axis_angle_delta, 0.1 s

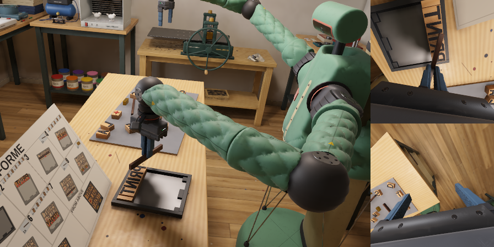R 857 -499 300, 0 0 -100, -22 -98 0, 110. L 674 474 86, 1 3 -100, 92 -39 0, 9. Base. Camera 456 1272 652, 11 -87 -48, -98 -17 8

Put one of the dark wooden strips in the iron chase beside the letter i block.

right position: 0.0 0.1 0.0; rotation: 0.79 0.61 0.03 0.1
left position: -1.2 4.5 -1.3; rotation: 0.05 0.00 1.00 14.1; gripper: 0.6
base: 0.0 0.0 0.0
